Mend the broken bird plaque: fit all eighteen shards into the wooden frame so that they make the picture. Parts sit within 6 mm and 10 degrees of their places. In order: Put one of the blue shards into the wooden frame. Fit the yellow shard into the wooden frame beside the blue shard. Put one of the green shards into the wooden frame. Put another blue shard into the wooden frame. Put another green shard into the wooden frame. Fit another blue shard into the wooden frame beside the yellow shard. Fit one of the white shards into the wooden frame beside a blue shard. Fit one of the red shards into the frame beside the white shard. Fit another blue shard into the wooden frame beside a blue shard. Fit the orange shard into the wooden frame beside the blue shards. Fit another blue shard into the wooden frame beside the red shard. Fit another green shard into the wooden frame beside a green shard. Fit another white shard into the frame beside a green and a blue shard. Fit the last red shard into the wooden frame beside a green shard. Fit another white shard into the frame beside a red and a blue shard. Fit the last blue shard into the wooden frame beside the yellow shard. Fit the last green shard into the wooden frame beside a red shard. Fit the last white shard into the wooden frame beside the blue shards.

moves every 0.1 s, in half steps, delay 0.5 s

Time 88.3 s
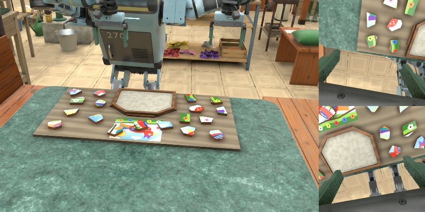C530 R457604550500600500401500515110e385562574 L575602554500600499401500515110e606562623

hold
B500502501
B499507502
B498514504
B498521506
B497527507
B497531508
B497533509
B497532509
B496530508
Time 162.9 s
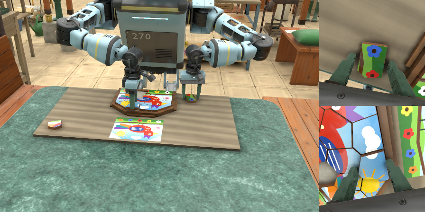C530 R479668539499600500492500400051e410596567 L545672567500600500400500493058e621613583

L500500500500500500460
L500500500500500500460
L500500500500500500490
R500496500 L500490500500500500490
R500488500 L500476500500500500490
R494482498 L497466500500504500500
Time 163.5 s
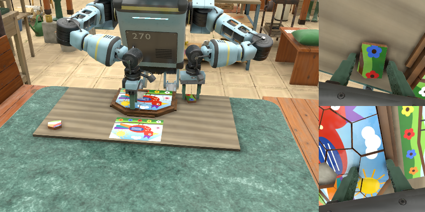C530 R480669539500600499492499400062e410596567 L545672567500600500400500493046e621613583

R485482493502498501500 L489462501500510500500
R471486485 L476470503500520500500
R451490477500496500500e468486509 L461480503500534500500
R428496467500492500500e453488518 L445488506500548500500e451502453
R407500457500490500500e444496523 L431494507500562500500e433504445
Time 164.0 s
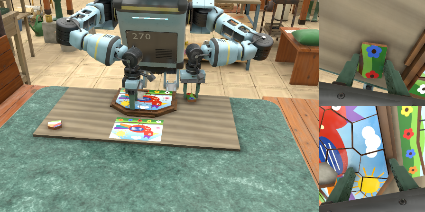C530 R479667539500600499492499400063e409595567 L545669567500600500400500493045e621612582

R397500451500490500500e442500527 L420498507500570500500e423506442
R397502451500490500500e448500527 L418502509500572500500
R398502450500490500500e454500526 L420500510500572500500
R398502450500490500500e461500524 L421498509500572500500
R396502450500490500500e469502521 L418500509500574500500
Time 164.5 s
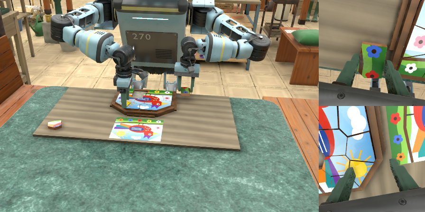C530 R466664533499600500497500400063e399592571 L535663568500600499403500525045e610611572

R397500451499490502500e477502517 L420500507499572502500
R397502451499490502500e483504514 L418500509499572502500
R397502451500490500500e489506509 L421500509499572502500
R404502455500490500500e496506505 L427498508502566501500
R422500462499492502500 L439498506502554501500
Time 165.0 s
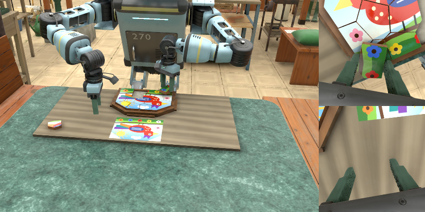C530 R437665520500600500506500400063e388593577 L513663571500600500441500581045e586612559

R444500473499494502500 L456500505499540502500
R465500483 L472500502499526502500
R482500490500498500500 L485500503500514500500
R494500495
hold
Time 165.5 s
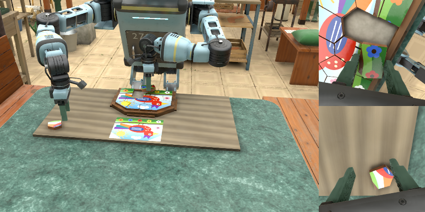C530 R409665508500600501515501401063e386594579 L491663573500600500503500600045e565610555

hold
hold
R500510500 L500506500
R502520501 L502514501501502498500
R502524501 L502518501
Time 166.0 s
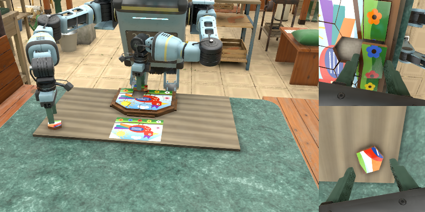C530 R402665504500600501518501402063e387595578 L486663574500600500521500598045e560610554

R500524500499500502500 L500518500
R500522500 L500516500
R500516500 L500512500
R501508498 L500510500
R501504498 L500508500
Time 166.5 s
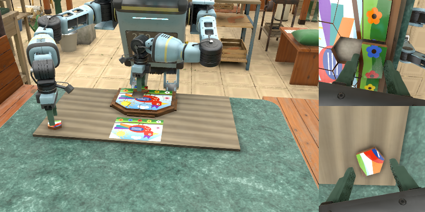C530 R402669505500600501518501402063e387597578 L486665574500600500522500598045e560611555

R500502500
hold
hold
R500502500500500500460 L500500500500500500520
R500502500500500500460
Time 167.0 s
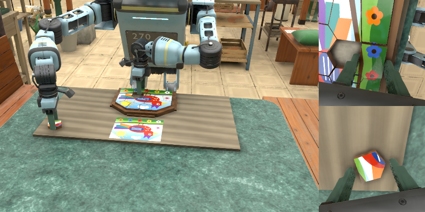C530 R402672504499600500518500402063e388599578 L486669574500600500522500598045e560613555

R500500500500500500460
R500500500500500500490
R500490500500500500490 L500490500
R500474500500500500490 L500476500
R505462504 L504466498
R512462510500502500500e488474505 L510462498
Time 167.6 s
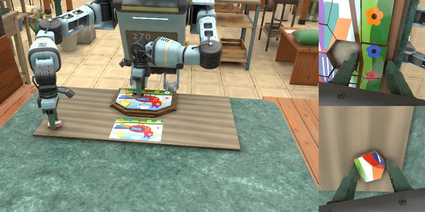C530 R402673505499600500518500402050e388599578 L486669574500600500522500598065e560613555

R526470519500504500500e485476508 L522466495
R545478533500506500500e481482513 L535472490
R565488548500510500500e480486514 L547480488
R580496561501512498500e483490514 L561486484
R590500570501514498500e491494508 L570486483
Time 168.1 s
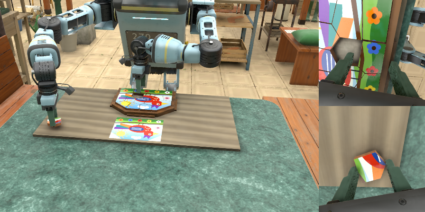C530 R403667505499600500518500402050e386595579 L486663574500600500522500598065e561610554

R593498570501514498500e499494502 L572486483
R593500570501514498500e504496495 L572488483
R593500570501514498500e512498489 L571488482
R592498571500514500500e521498484 L571486482
R592498568500514500500e527498481 L571486482
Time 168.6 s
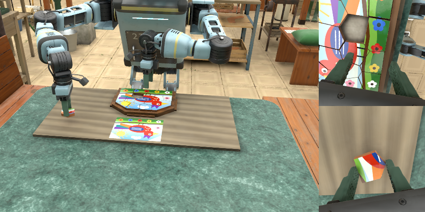C530 R419663517499600499509499400050e381592582 L499657570500600500522500598065e577606555

R593502570501514498500e534502476 L571488482
R592502571503514500500e543504471 L574488482
R590498570501514498500e549504471 L571486482
R592500568500512500500e556504469 L571486482
R583500563500512500500e563506470 L564488484
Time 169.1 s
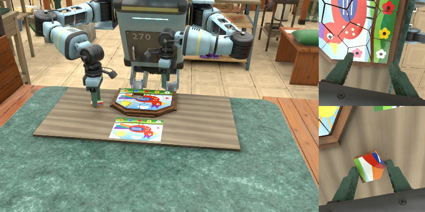C530 R445662536499600499496499400050e385591579 L519653565500600500522500598065e598602562

R571500553501512498500e555506476 L554490486
R551500539501508498500 L540492490
R532498525500504500500 L524496494
R517498514 L513498498
R506500505
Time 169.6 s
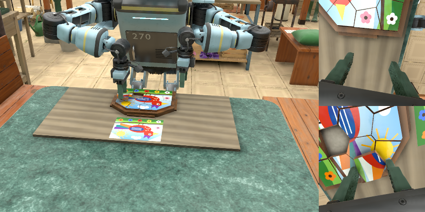C530 R471663554499600499483499401050e400592571 L539650560500600500522500598065e616598574

hold
hold
R498502499499502504500
R497506500496502507500
R497506500495502509500
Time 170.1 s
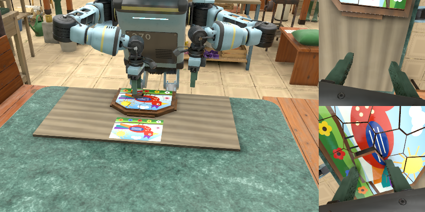C530 R482662562500600499478499402050e407592568 L547648558500600500522500598065e621597579

R497506500496502507500
R500510500499502504500
R500516500
R500516500
R500512500
R500508500
